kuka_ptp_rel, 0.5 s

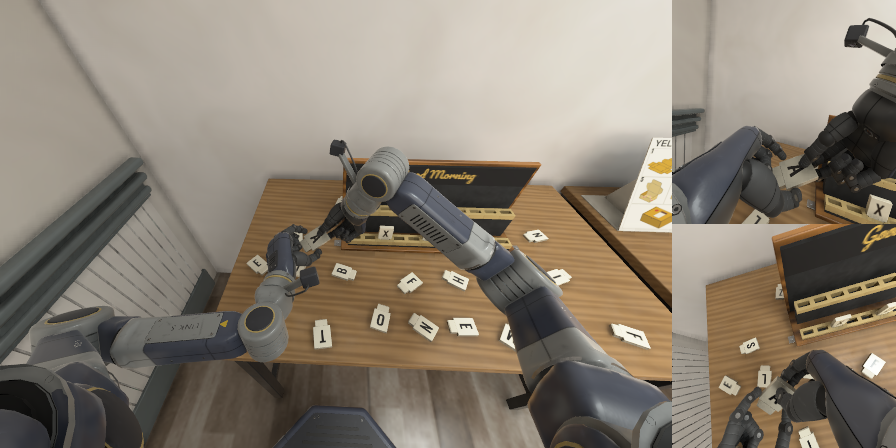R joints 15 66 -60 92 60 -94 112, 485 56 992, -20 71 -67, 68 -39 -62, 3, tips 18 50 120, 21 69 126, 4 69 126, -10 40 66, -21 39 60. L joints 52 55 -119 127 -33 -83 135, 472 82 978, 70 -46 -54, -70 -59 -41, 29, tips 17 -16 125, 15 -77 126, 6 -45 63, -10 -43 57, -22 -42 52. Torso joints 556. Base. Camera 114 4 1418, 69 3 -72, 4 -100 0

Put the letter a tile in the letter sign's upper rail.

R: PTP_REL {A1 3.86, A2 1.85, A3 0.94, A4 -0.26, A5 0.93, A6 -1.45, A7 -6.68}
R: GRIP(0.0)
L: PTP_REL {A1 1.23, A2 5.34, A3 2.60, A4 6.18, A5 8.36, A6 1.78, A7 -5.74}
L: GRIP(38.0)
L: SET_thumb({thumb_x -1.1, thumb_y 4.7, thumb_z 0.0})
L: SET_index({index_x 0.0, index_y -4.8, index_z 0.0})
L: SET_middle({middle_x 0.0, middle_y 1.8, middle_z 10.7})
L: SET_ring({ring_x 0.1, ring_y 0.6, ring_z 7.1})
L: SET_little({little_x 0.3, little_y 3.5, little_z 7.7})
